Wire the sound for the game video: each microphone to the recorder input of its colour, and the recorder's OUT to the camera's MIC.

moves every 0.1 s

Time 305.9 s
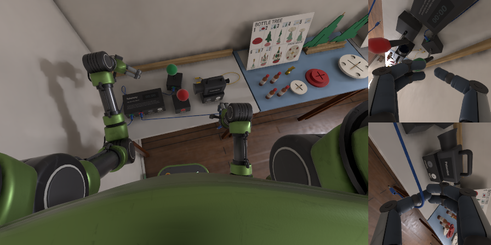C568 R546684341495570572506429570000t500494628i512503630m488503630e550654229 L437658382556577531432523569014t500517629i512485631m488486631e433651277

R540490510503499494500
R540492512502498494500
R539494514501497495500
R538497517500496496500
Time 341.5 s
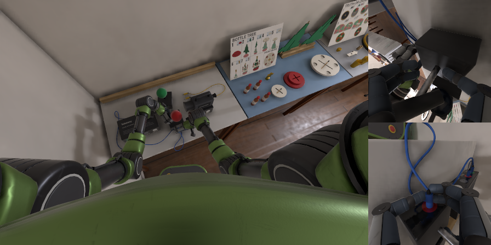C568 R485741330430569483437428472004t500487627i512507630m488510630e546657263 L476728347563572469487549586044t500532631i512471631m488471631e440655266

Lt500509503
hold
Lt500509502
Lt500508502
Lt500508502
Lt500508502
Rt500519487i500485490m500483490
R499500501500500500500t500513492i500492494m500489494 L499505495t500507502
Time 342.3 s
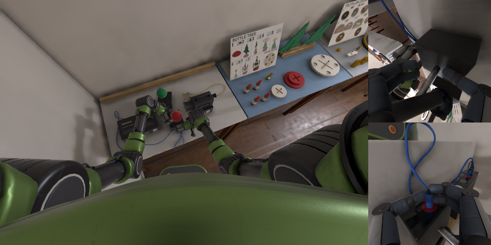C568 R485741330430569482437428472004t500487627i512506630m488510630e546657263 L476728346563571468487550586043t500531631i512471631m488471631e440654267

R500500502t500501499i500504499m500501498 L500503497t500507502
Rt500492502i500513500m500510500 L500501498
Rt500491503i500514501m500511501 L500500499
Rt500491503i500512501m500510501 L500499499t500505501
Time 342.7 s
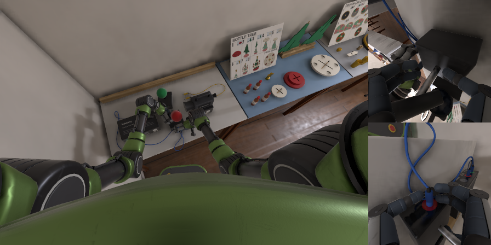C568 R485741331429569483437428472022t500479629i512519630m488519630e546657263 L477728346563571467487551585044t500532631i512471631m488471631e441654267

R501500498t500496502i500505501m500504501 L499497500t500501500i500504500m500504500
R504497498t500499500 L495492501t500491499i500505500m500505500
R507494497t500501500i500499500m500499500 L490486503t500489499i500505500m500505500
R509492497 L486481503i500505500m500505500
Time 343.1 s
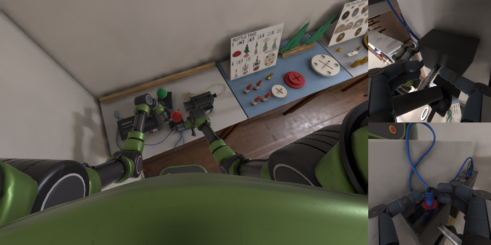C568 R486740330430569482437428472027t500477630i512521631m488522631e546657261 L475725346563570467487552584032t500525630i512476631m488476631e440654266

R511491497 L485479503t500499499i500501500m500501500
R513489497501500500500 L484478502500499500500t500494496i500505498m500505498
R514485497502499499500 L483476502501498501500t500498500i500503500m500503500
R516477495505498497500 L483470499505495503500t500494498i500504499m500504499
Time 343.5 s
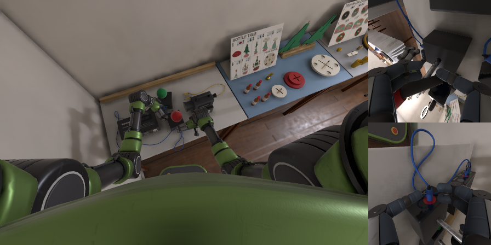C568 R491736329430570483436429470026t500478630i512521631m488521631e548657258 L469718347563571468485551585024t500520628i512480630m488480630e439654265

R516467494509496495500 L484463495509491505500t500489495i500508497m500508497
R516459491512495493500 L488456493513489508500t500501501i500500501m500500501
R515452490514494492500 L494451493516489509500t500505503
R514444490515492492500 L507447499516493510500i500496502m500496502
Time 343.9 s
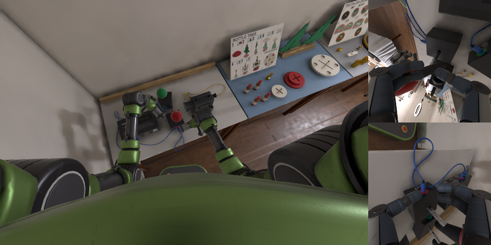C568 R496723327437577489433439458026t500478630i512521631m488521631e552657248 L466704347559580486471536589021t500519629i512481630m488481630e440657254

R512438492514491492500 L520446508515497510500
R508434494511490493500 L535452519510503509500
R505433496507489495500 L547462527503508507500
R502433498503487497500 L555472533495511505500
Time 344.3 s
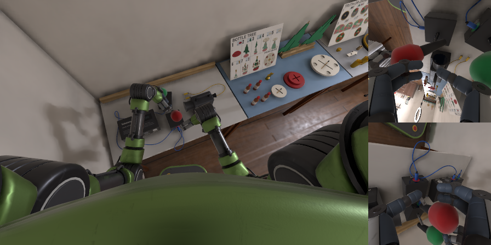C568 R499702326444582492434450444026t500478630i512521631m488521631e555656243 L476689353550586492472525593024t500521630i512480631m488480631e441656256

R500435499499486498500 L559478536489513503500
R499437499496485500500 L560481535485513501500
R498441498495485501500 L557483532483512500500
R498450497495487502500 L548485525485510500500
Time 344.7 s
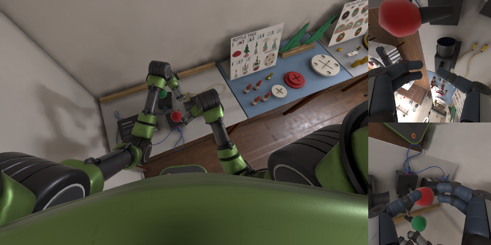C568 R498682325446582481444448435026t500478630i512521631m488521631e552657249 L495684364546584471484540590024t500521630i512480631m488480631e449650279

R499461497496490501500 L537488518488507500500
R499476497497493501500 L523492510492504500500
L511495503496502500500
R499495498
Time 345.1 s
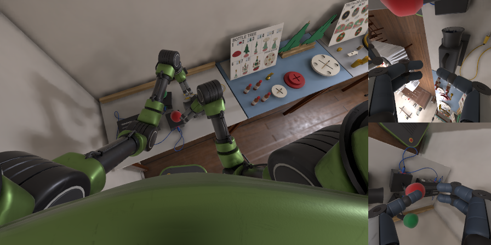C568 R498674324447581474449446433026t500478630i512521631m488521631e549657255 L503681367544581461489548587024t500521630i512480631m488480631e454643291

hold
L500499499
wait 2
R500500499
R500500497
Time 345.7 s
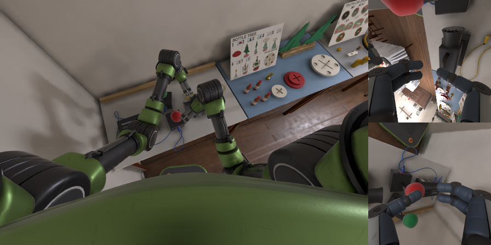C568 R498674324447581474450445433026t500478630i512521631m488521631e549657256 L503681367544581461489548587024t500521630i512480631m488480631e455642292

hold
hold
hold
hold
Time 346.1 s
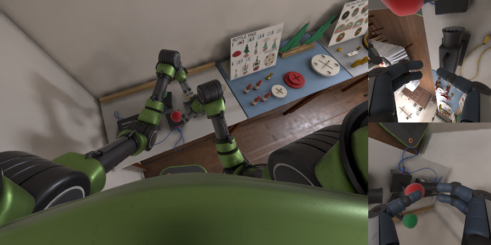C568 R498674324447581474450445433026t500478630i512521631m488521631e549657255 L503681367544581461489548587024t500521630i512480631m488480631e455642292

B501498502
B507490511
R500500499 B515478524
B523467536
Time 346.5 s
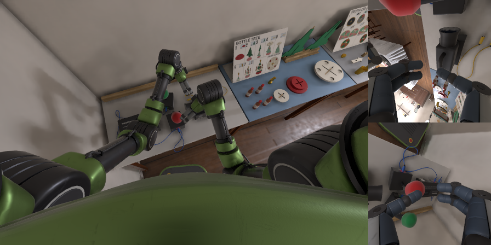C568 R499673325448581474449446433026t500478630i512521631m488521631e551657257 L504681368545581462489547587024t500521630i512480631m488480631e457642294

B529459545
B534453550
B535451553
B534453552
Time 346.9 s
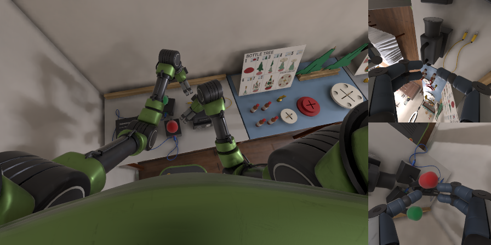C568 R498674324447581474450445433026t500478630i512521631m488521631e545657252 L502681367544581461489548587024t500521630i512480631m488480631e452642291

B530458547
B525466539
B517476528
B509487515
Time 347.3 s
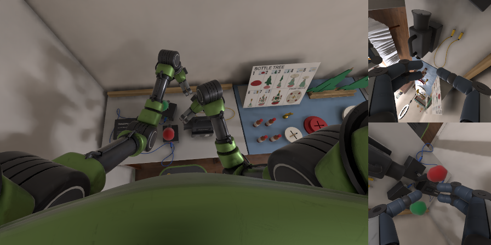C568 R497674323447581473450445433026t500478630i512521631m488521631e547657253 L502681366544581461489548587024t500521630i512480631m488480631e453643290

hold
hold
hold
hold
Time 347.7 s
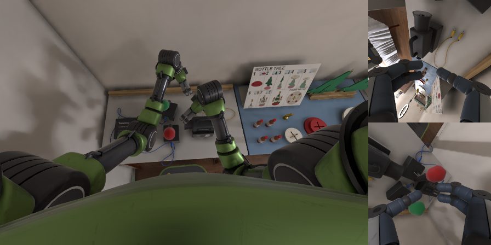C568 R498674324447581474450446433026t500478630i512521631m488521631e550657255 L503681367545581462489548587024t500521630i512480631m488480631e455643292

hold
hold
hold
hold
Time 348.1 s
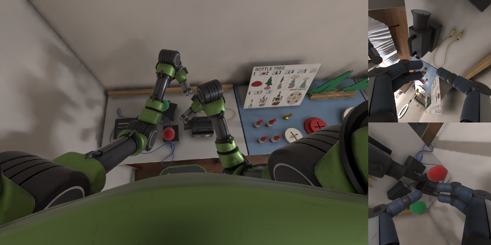C568 R498674324447581474450445433026t500478630i512521631m488521631e549657255 L503681367544581461489548587024t500521630i512480631m488480631e454642291

hold
R501506505504498499500t500501500 L496499496503500501500t500496500i500504500m500504500
R503514514507497497500t500504498i500498499m500498499 L494499495506499501500t500497498i500502499m500502499
R506525524512494495500t500501500i500499500m500499500 L490499493510499502500t500490495i500508497m500508497
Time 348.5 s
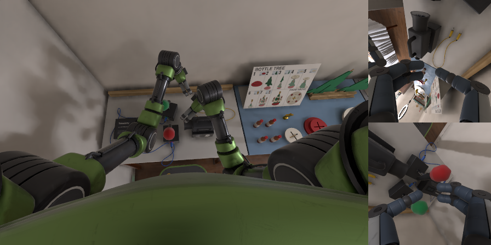C568 R499677327449583476450449430023t500480629i512520630m488520630e549657255 L502681367544583465488544589018t500518628i512483630m488482630e454643291

R508532531515492493500i500499500m500499500 L488499490512498503500t500498499i500502499m500502499
R509538535517491492500 L485498488514498504500t500492496i500507497m500507497
R510541538518489491500 L484498486514498504500t500503503i500498502m500499502
R510543540518488490500 L483498485513498503500t500496499i500503500m500503500
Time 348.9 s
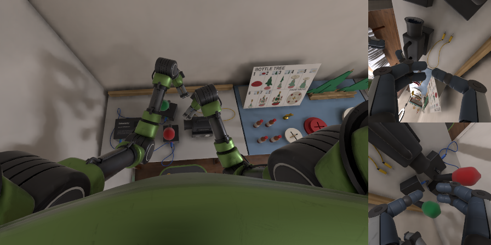C568 R502689339459590487455467417023t500479630i512520630m488520630e549657255 L497681364541589479484530594010t500513627i512486629m488487629e452649281

R510545542517486490500 L483498483511499503500t500504503i500498502m500498502
R510548544515485489500 L484499482507499502500
R509550545512484489500 L484499481
R509552544509483488500 L485500481499500500500
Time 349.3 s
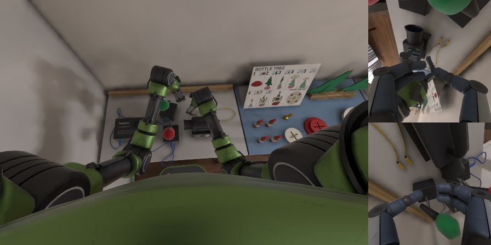C568 R505705354471596494468485406023t500479630i512520630m488520630e548657259 L492681358539591486483522596013t500516629i512486630m488486630e448653271

R508553542506482488500 L485500480495500499500
R508555538503481487500 L486500479491501498500
R507555534500481487500 L487500479488502497500
R507553530498481487500 L489500480486502496500
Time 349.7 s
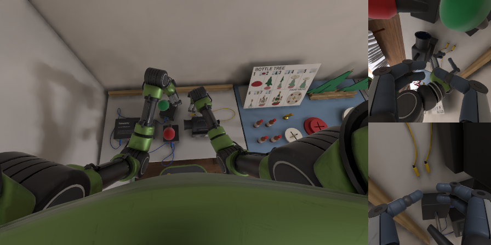C568 R508723366487599492487490401023t500479630i512520630m488520630e544655270 L488681352541588477484531594014t500516629i512486630m488485630e446654268

R507549526497482488500 L490500481485503496500
R506540521497485490500 L492500483486502496500
R504531515498489493500 L494500487488502497500
R503518509499493496500 L496500491
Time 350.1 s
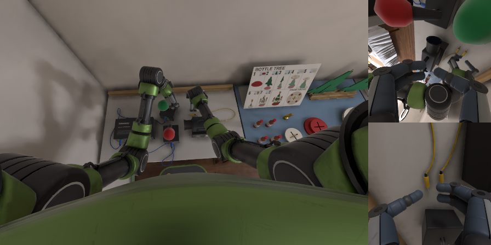C568 R510735372498599487501487401023t500479630i512520630m488520630e539651284 L485681347544583465488544589014t500516629i512486630m488485630e446653270

L498499494496501499500
hold
L500499498
hold
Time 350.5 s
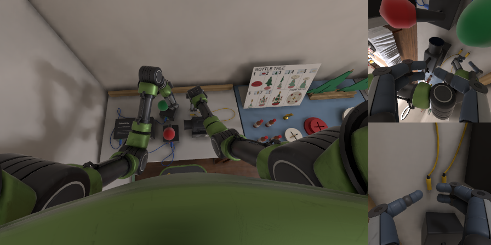C568 R511738374500599487504487401023t500479630i512520630m488520630e538650286 L485681346545581462489548587014t500516629i512486630m488485630e445653270

hold
hold
R499507498
R499515496500499499500
R499520495
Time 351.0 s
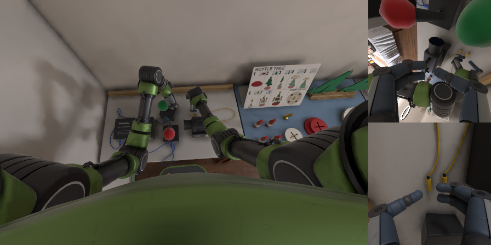C568 R511739373500599487504487401023t500479630i512520630m488520630e538650287 L485681346545581462489548587014t500516629i512486630m488485630e445653270

R500521495
R500519496
R500516498
R500513498
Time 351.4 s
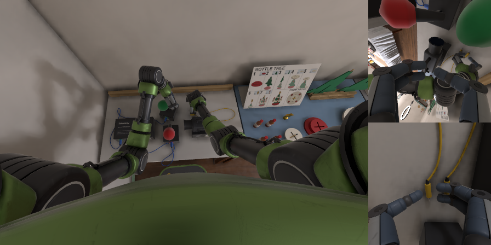C568 R511746372501599487505487401023t500479630i512520630m488520630e537649289 L485681346545581462489548587014t500516629i512486630m488485630e445653271

R500511499
R500508499
R500506499
hold
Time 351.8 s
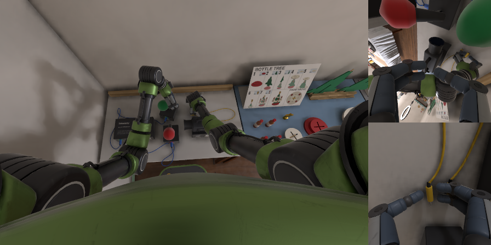C568 R510749373501599487505487401022t500481628i512520630m488520630e536648292 L485681346545581462489548587014t500516629i512486630m488485630e445653271

hold
Rt500503502i500495500m500495500
hold
R501504496t500503502i500495500m500495500
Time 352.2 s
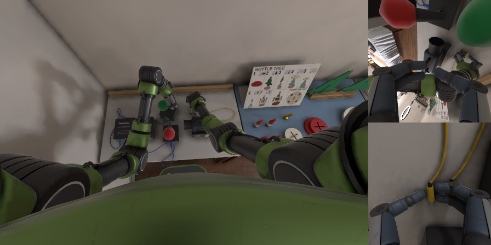C568 R510749373501599488505488401015t500484628i512516630m488517631e536648292 L485681346545581462489548587014t500516629i512486630m488485630e445653271

Rt500503501i500495500m500495500
Rt500503501i500495500m500495500
Rt500503501i500495500m500495500
Rt500499501i500500499m500501500
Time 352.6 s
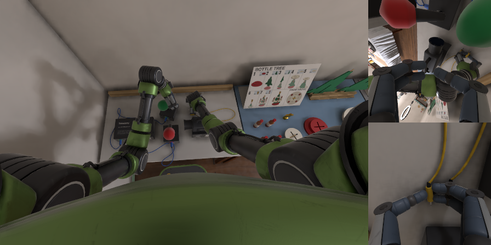C568 R510749373501599488505488401007t500488628i512512631m488512631e536648292 L485681346545581462489548587014t500516629i512486630m488485630e445653271

Rt500501500i500499499m500499499
R501504496t500504498i500497498m500497498
Rt500505498i500496498m500496498
R501501496500500500500i500495498m500496498
